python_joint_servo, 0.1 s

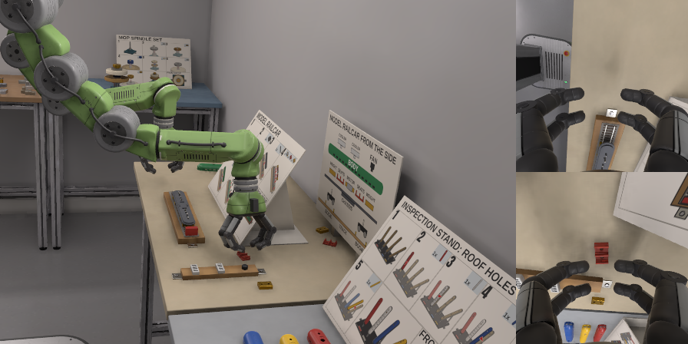R joints 14 26 10 56 134 104 123, 590 -385 29, 5 -26 -96, 98 19 0, 31, tips 18 -24 130, 18 24 130, -18 24 131, -18 -24 131. L joints -15 -17 45 77 131 131 -25, 437 106 59, 1 2 -100, 99 14 1, 46, tips 18 31 131, 18 -31 131, -18 -31 131, -18 31 130. Torso joints 826. Base. Camera 209 -1606 681, 29 90 -33, 96 -27 9
right.servo_j([0.243, 0.462, 0.170, 0.978, 2.335, 1.807, 2.147])
right.gripper.move(0.031)
right.move_thumb(0.018, -0.024, 0.130)
right.move_index(0.018, 0.024, 0.130)
right.move_middle(-0.018, 0.024, 0.131)
right.move_ring(-0.018, -0.024, 0.131)
left.servo_j([-0.267, -0.301, 0.781, 1.345, 2.284, 2.290, -0.430])
left.gripper.move(0.046)
left.move_thumb(0.018, 0.031, 0.131)
left.move_index(0.018, -0.031, 0.131)
left.move_middle(-0.018, -0.031, 0.131)
left.move_ring(-0.018, 0.031, 0.130)
torso.move(0.826)
base.move(0.000, 0.000, 0.000)

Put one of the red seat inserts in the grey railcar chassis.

right.servo_j([0.244, 0.477, 0.147, 0.955, 2.353, 1.766, 2.171])
right.move_index(0.018, 0.024, 0.131)
left.move_thumb(0.018, 0.031, 0.130)
left.move_index(0.018, -0.031, 0.130)
left.move_middle(-0.018, -0.032, 0.130)
